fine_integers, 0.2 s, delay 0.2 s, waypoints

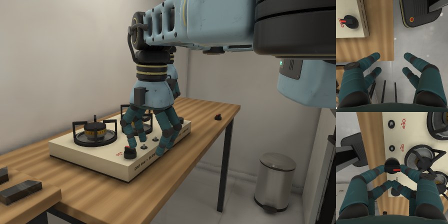R 466 -66 170, 0 0 -100, 96 -26 0, 25, tips 18 -20 130, 19 22 131, -19 5 126, -19 -6 126. L 419 234 162, 0 -1 -100, -96 28 0, 49, tips 19 32 131, 19 -32 131, -19 -32 131, -19 32 131. Base. Camera 289 672 361, 20 -94 -28, -97 -22 3
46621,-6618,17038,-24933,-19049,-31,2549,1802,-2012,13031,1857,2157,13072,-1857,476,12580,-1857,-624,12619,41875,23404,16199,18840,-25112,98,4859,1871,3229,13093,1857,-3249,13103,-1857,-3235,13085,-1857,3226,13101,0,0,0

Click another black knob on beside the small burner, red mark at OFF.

46682,-5988,13238,-24946,-19074,14,1150,1902,-212,12431,1957,-937,11574,-1857,-658,11927,-1857,645,11938,41908,23443,16139,18858,-25154,76,4909,1870,3251,13166,1857,-3292,13111,-1857,-3252,13081,-1857,3241,13097,3,20,2
